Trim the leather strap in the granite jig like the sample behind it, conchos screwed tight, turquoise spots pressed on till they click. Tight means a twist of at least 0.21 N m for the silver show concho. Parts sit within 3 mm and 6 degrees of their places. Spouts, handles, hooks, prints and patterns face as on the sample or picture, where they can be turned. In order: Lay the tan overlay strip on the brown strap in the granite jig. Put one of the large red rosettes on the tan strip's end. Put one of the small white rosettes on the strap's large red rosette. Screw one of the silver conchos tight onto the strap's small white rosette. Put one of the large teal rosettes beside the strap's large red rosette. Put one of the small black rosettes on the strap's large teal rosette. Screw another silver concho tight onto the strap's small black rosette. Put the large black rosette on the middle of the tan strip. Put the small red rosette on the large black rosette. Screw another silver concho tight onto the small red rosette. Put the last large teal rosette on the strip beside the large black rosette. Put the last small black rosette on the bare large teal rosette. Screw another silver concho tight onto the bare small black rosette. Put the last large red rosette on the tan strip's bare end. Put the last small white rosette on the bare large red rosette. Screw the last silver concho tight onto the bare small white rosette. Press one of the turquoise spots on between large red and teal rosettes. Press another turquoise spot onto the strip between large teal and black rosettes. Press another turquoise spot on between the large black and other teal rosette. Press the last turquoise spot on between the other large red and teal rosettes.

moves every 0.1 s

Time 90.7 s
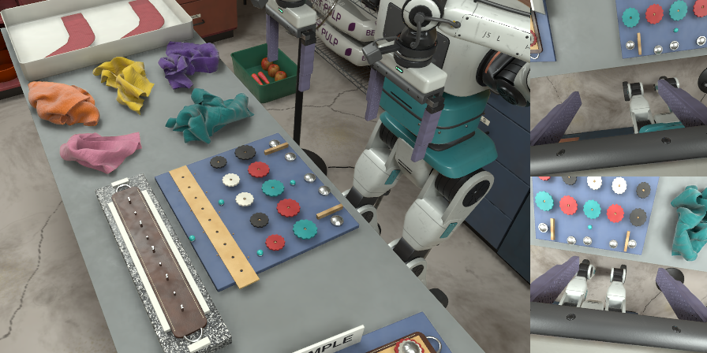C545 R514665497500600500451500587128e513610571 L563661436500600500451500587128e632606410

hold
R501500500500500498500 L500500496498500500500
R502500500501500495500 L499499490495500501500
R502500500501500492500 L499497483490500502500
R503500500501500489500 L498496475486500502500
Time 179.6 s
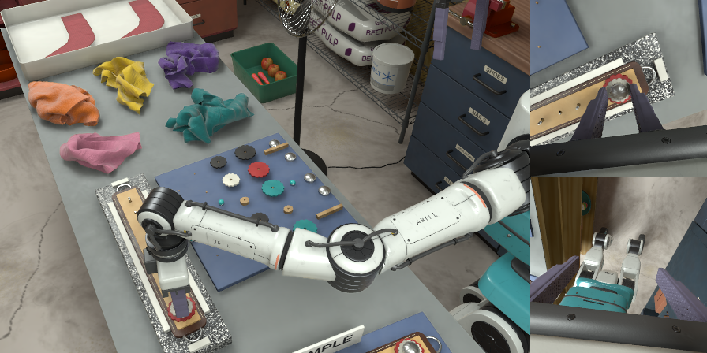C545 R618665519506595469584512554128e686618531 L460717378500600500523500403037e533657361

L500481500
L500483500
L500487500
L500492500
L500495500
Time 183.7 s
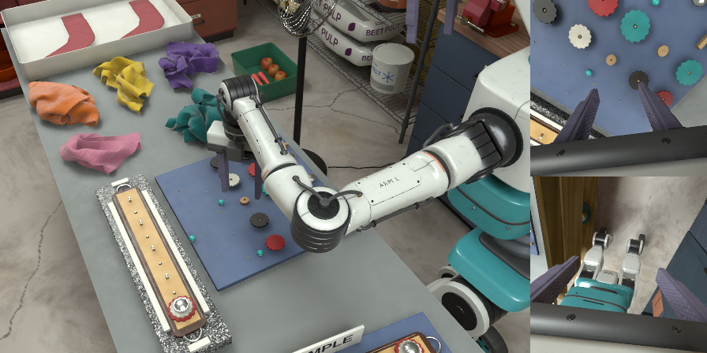C545 R605665537506595469584512554128e674618550 L489708445500600500597500476065e522654377

L525503529500481500500
L524505528500481500500
L524509527501481499500
L523513526501481499500
L520517522500482500500e496509516
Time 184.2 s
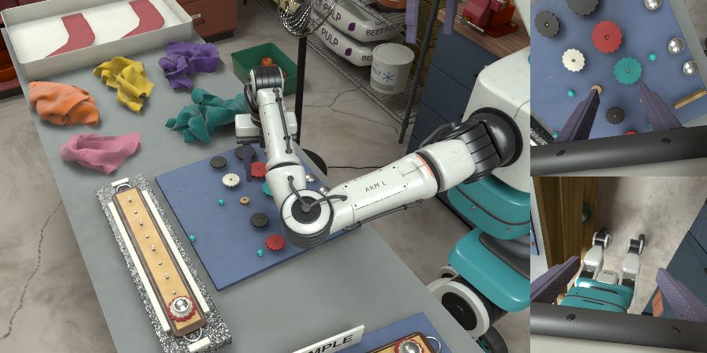C545 R605665537506595469584512554128e674618550 L502713460500600500599500512065e518667389

L516521518500484500500e498506509
L509520511500488500500e500507504
L505518506500493499500
L502513503
L501509500501499500500
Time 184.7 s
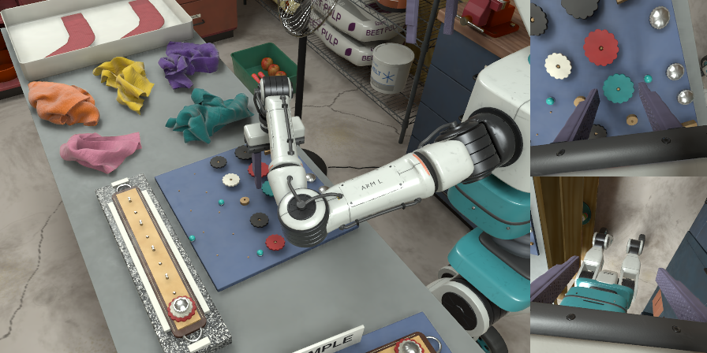C545 R605665537506595469584512554128e674618550 L506722464500600500596500527065e518670392

hold
L500501500500500500500
hold
hold
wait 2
L500499499
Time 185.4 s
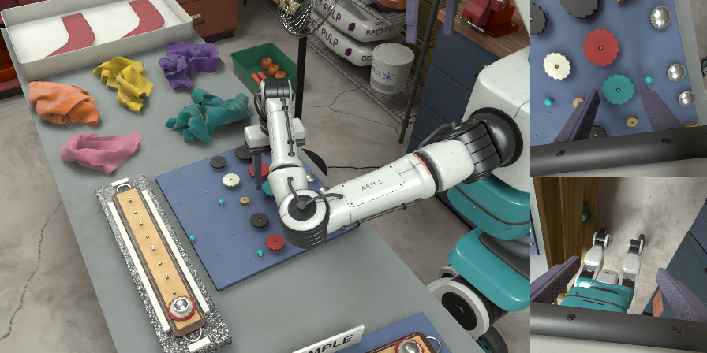C545 R605665537506595469584512554128e674618550 L506723464500600500596500527065e518670392

hold
L501500499
hold
hold
hold
L499506501
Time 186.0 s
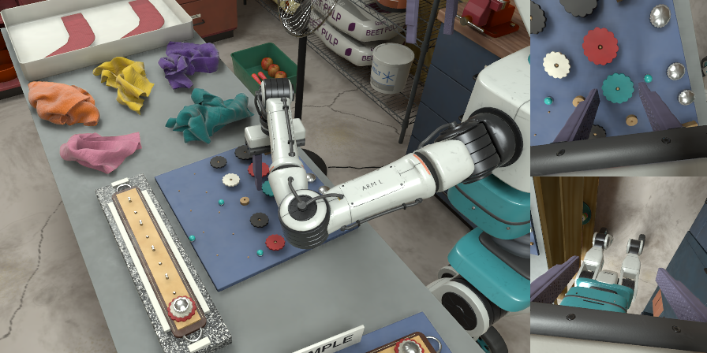C545 R605665537506595469584512554128e674618550 L506723464500600500596500527065e518670391

L499511501500499500500
L499511501
L499507500
L500504500
hold
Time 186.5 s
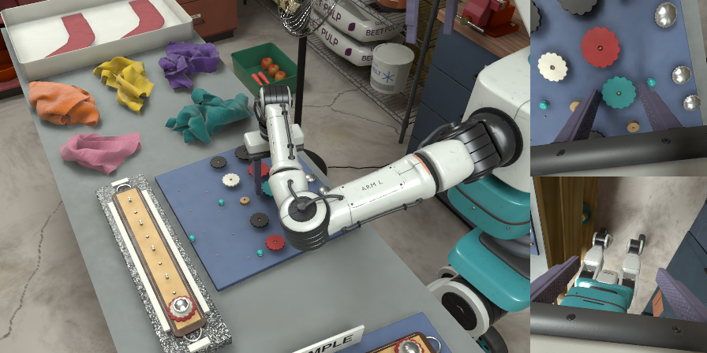C545 R605665537506595469584512554128e674618550 L506727464500600500596500528065e518671391

hold
L500500500500500500489
hold
hold
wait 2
L500500500500500500497
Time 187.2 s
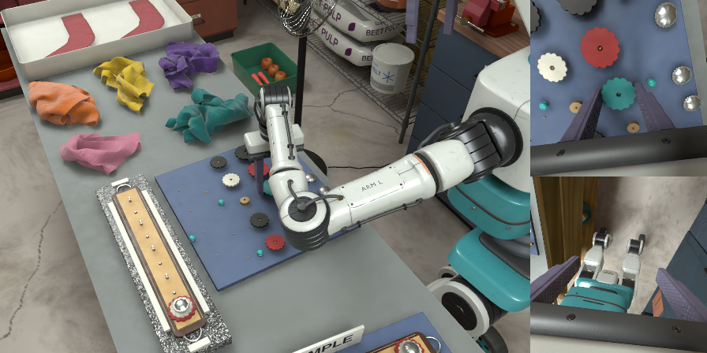C545 R605665537506595469584512554128e674618550 L506727464500600500596500528053e518671391

hold
hold
hold
hold
L500493500
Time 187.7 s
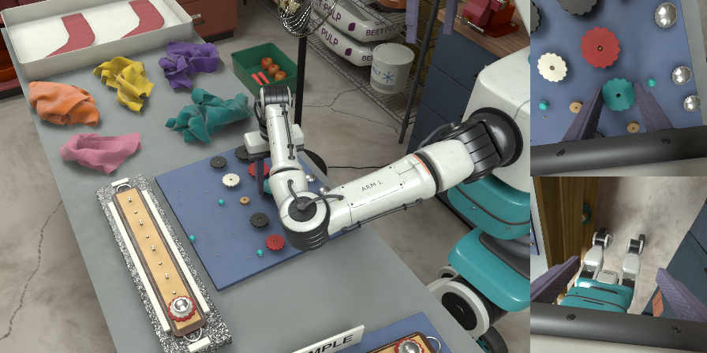C545 R605665537506595469584512554128e674618550 L506727464500600500596500528052e518671391

L499484499
L496473495
L492465490
L483466479
L474472468
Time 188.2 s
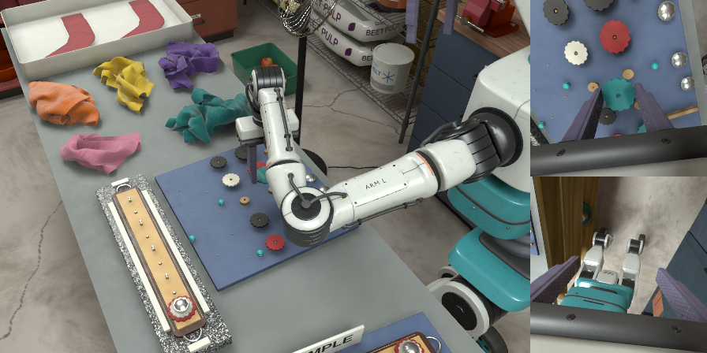C545 R605665537506595469584512553128e674618550 L500711457500600500596500528052e518665388

L468484460
L466494458
L465498457
L465499457
L465500457
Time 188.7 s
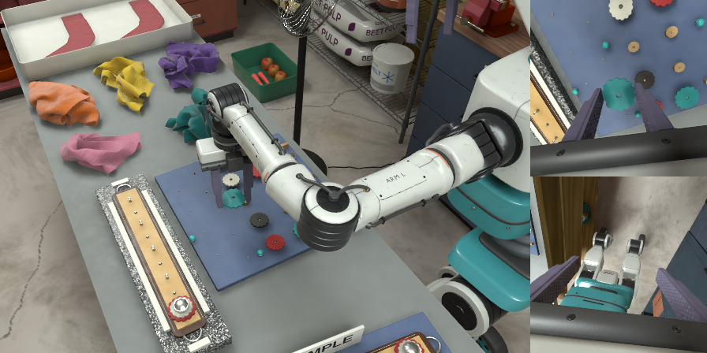C545 R605665537506595469584512553128e674618550 L482708434500600500596500528052e524647374

L465500457
L465500457
L465500457
L465502457
L465504458
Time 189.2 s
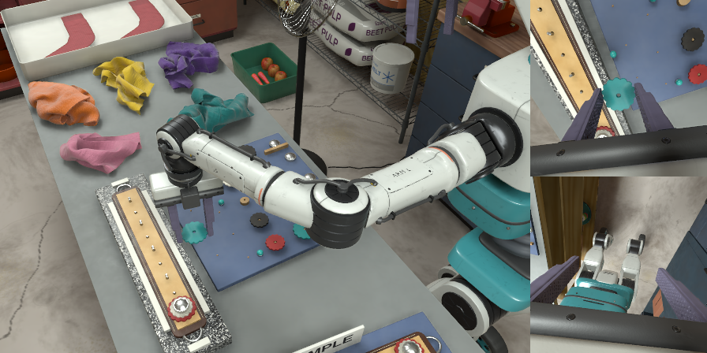C545 R605665537506595469584512553128e674618550 L462709411500600501596499528052e527642371

L467507461499501500500
L471510465
L479513475
L487514485
L493512493
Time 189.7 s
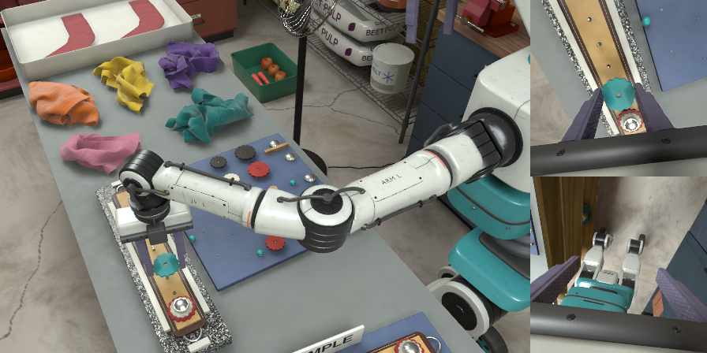C545 R605665537506595469584512553128e674618550 L451715396501600501596499527052e523651375

L497508497
hold
L500501501
hold
hold
hold
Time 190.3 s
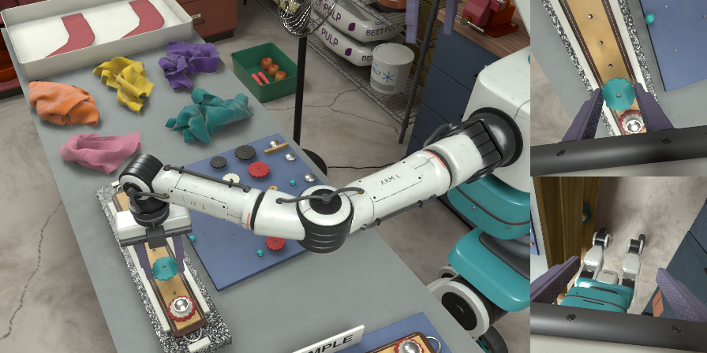C545 R605665537506595469584512553128e674618550 L450716396500600500596500527052e522651376

hold
L500505500
L500510500
L500512500
L500512500
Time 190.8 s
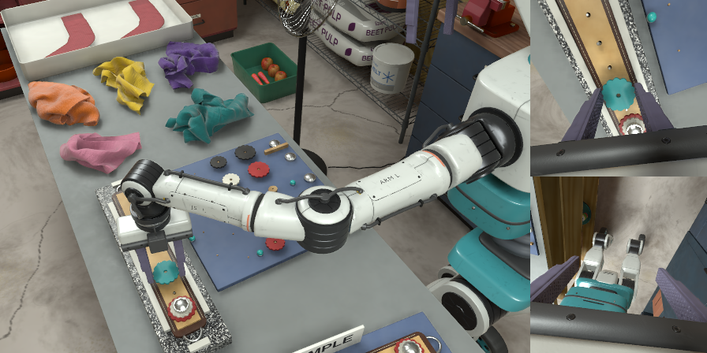C545 R605665537506595469584512554128e674618550 L450720396500600500596500527052e523652376

L500510501
L500507500
L500503500
L500501500500500501513
hold
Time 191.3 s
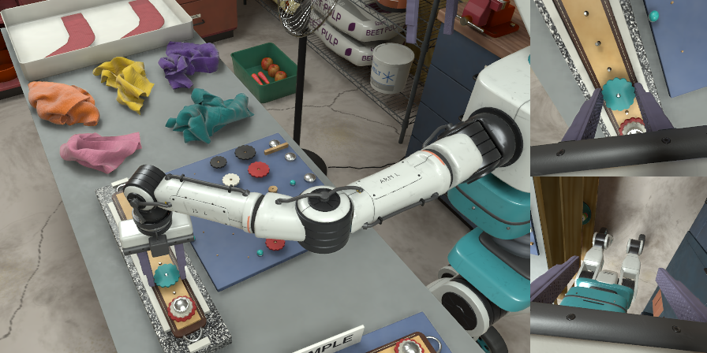C545 R605665537506595469584512554128e674618550 L450723396500600500596500528052e523651375

hold
hold
hold
hold
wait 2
L500493500
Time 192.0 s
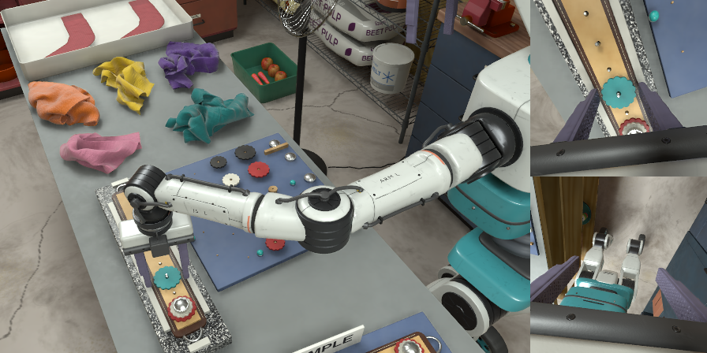C545 R605665537506595469584512554128e674618550 L450723396500600500596500527065e523651375

L502485501500498500487
L508475507500496500500
L515469514500494500500
L526473523500492500500e512478486
L536483532501491499500e513477486
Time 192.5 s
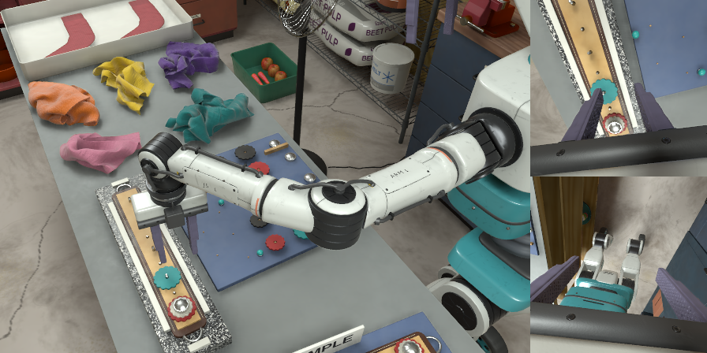C545 R605665537506595469584512554128e674618550 L459709404499600499593501537052e526643371

L541493536501490499500
L542499537501490499500
L543501537501490499500
L542501538501490499500
L541505538501491499500
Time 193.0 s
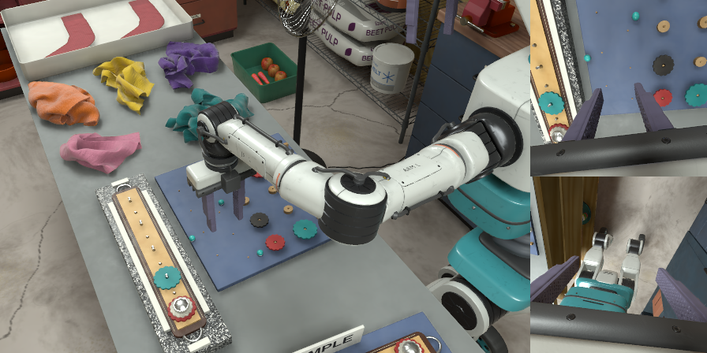C545 R605665537506595469584512554128e674618550 L482709424499600500584501554052e531635367

L540509537501491499500
L536517533501491499500
L530524527501492499500
L520525518501494499500
L510522509500496499500
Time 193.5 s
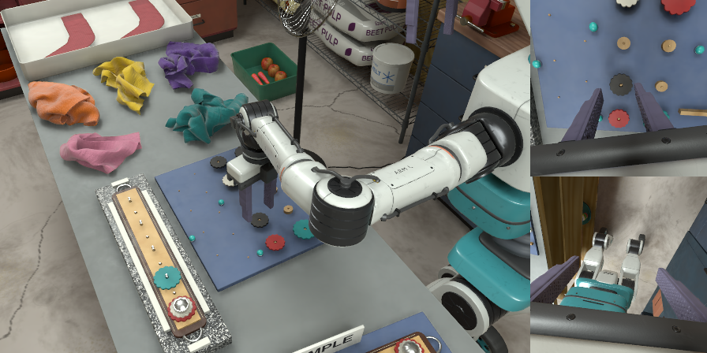C545 R605665537506595469584512554128e674618550 L497719438500600500576500565052e528639370

L503515504500498500500
L501509501
L500504500
hold
hold
hold
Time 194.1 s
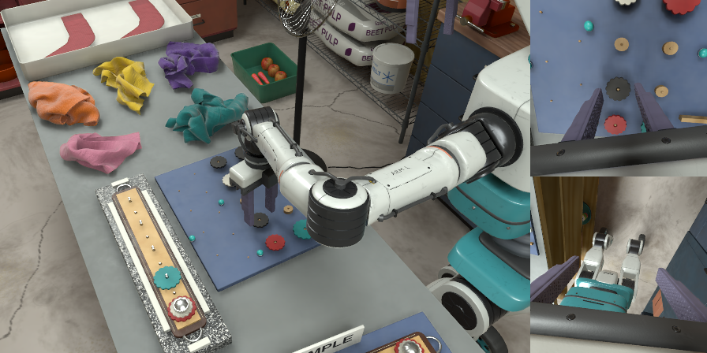C545 R605665537506595469584512554128e674618550 L498723439500600500575500566052e527641371

L499506500
L499511500500499500500
L500511500
L500507500
L500504500
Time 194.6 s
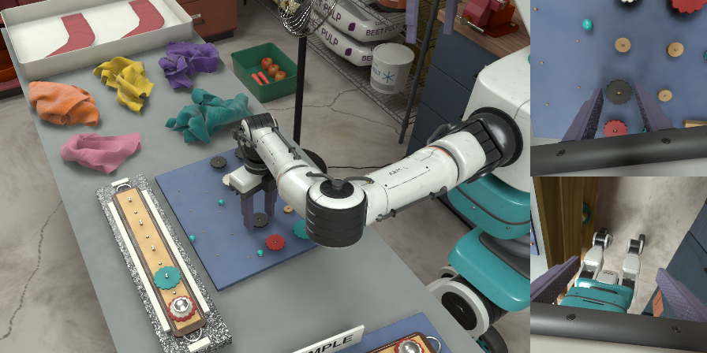C545 R605665537506595469584512554128e674618550 L498727438500600500574500567052e526642371

hold
hold
L500500500500500500490
hold
hold
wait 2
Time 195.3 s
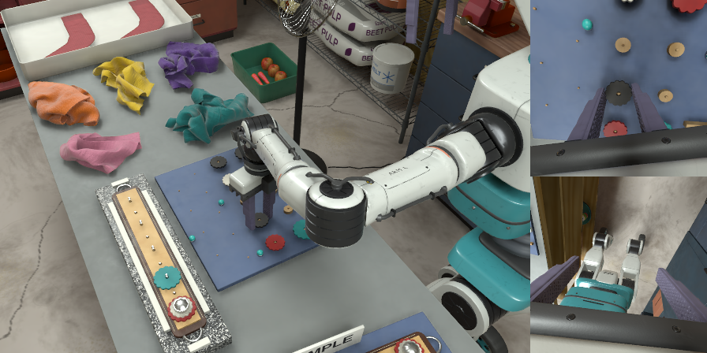C545 R605665537506595469584512554128e674618550 L498727438500600500574500567043e526642371

L500500500500500500497
hold
hold
hold
hold
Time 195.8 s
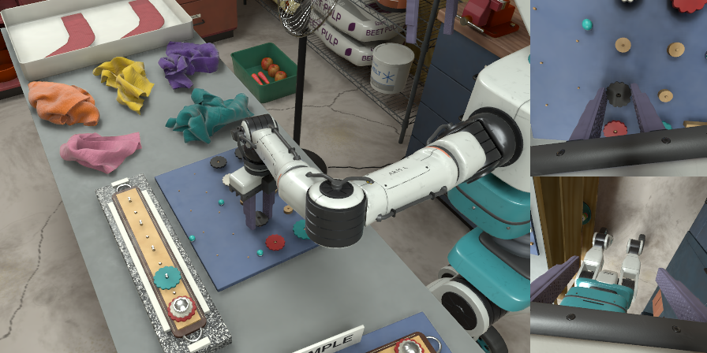C545 R605665537506595469584512554128e674618550 L498727438500600500574500567040e526642371

L500493500
L499484499500500500503
L496473496
L490465491
L479466481500500500497
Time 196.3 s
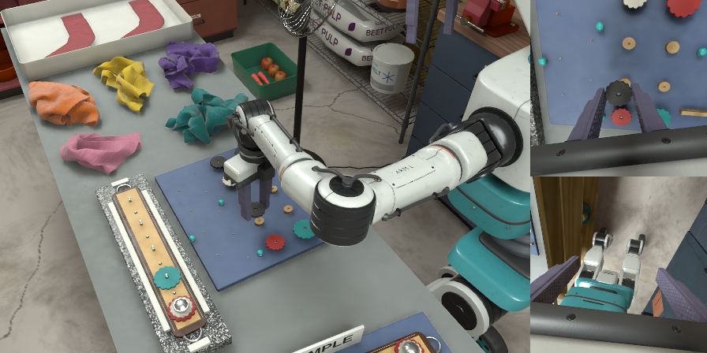C545 R605665537506595469584512554128e674618550 L494714436500600500574500567043e528639369

L469472473
L463484467
L460494464500500500496
L459499463
L459500463
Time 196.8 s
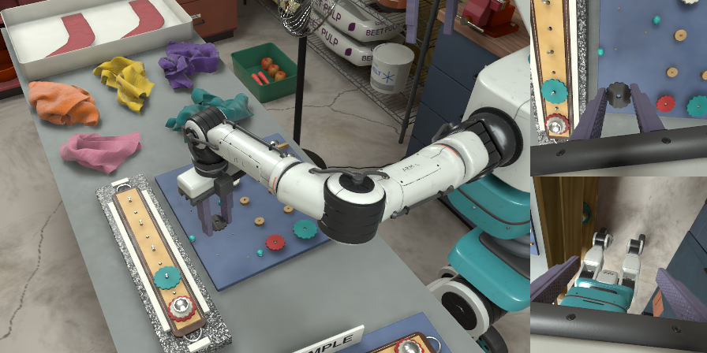C545 R605665537506595469584512553128e674618550 L474708417500600501574499567040e531635367

L459502463
L458503463
L461506466
L466511470499501500503
L475514478
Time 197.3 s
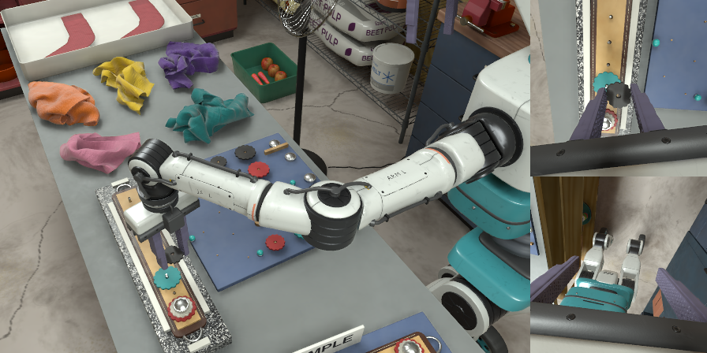C545 R605665537506595469584512553128e674618550 L454712399501600501575498566040e525645373

L484515486
L492511494
L497508498499499501497
L499505499
L499502500499500501509
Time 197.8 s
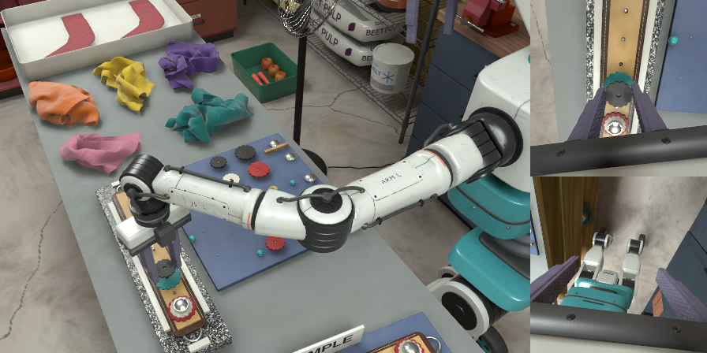C545 R605665537506595469584512554128e674618550 L450716396500600500574500567043e523651375

hold
hold
hold
hold
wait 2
L500504500
